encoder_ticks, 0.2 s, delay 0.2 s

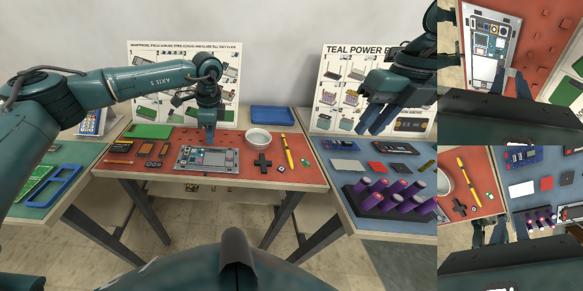R joints 104 60 -82 101 -78 108 -137, 434 -308 162, -1 0 -100, 0 -100 0, 20. L joints 94 21 -90 82 -87 91 -29, 508 64 51, 1 -1 -100, 100 -1 1, 23. Torso joints 305. Base. Camera 112 6 385, 73 6 -68, 8 -100 0
3237,2732,1111,3196,1160,3282,494,20,3117,2284,1025,2984,1061,3087,1720,23,305,0,0,2048

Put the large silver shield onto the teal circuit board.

3236,2732,1110,3196,1158,3281,494,20,3121,2422,1014,3212,1070,3075,1808,21,305,0,0,2048
